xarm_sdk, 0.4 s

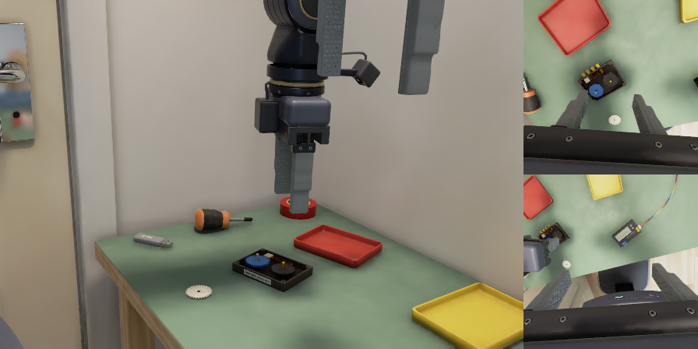R 439 73 280, 0 0 -100, 0 -100 0, 110. L 464 246 115, 0 1 -100, -17 -98 -1, 60. Camera 186 -296 319, 39 88 -29, 92 -39 3
right.set_servo_cartesian([439.0, 73.1, 279.7, 179.9, 0.1, 0.0])
right.set_gripper_position(850)
left.set_servo_cartesian([463.6, 246.1, 115.0, -179.7, 0.2, -10.1])
left.set_gripper_position(462)

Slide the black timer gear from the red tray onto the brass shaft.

finish()
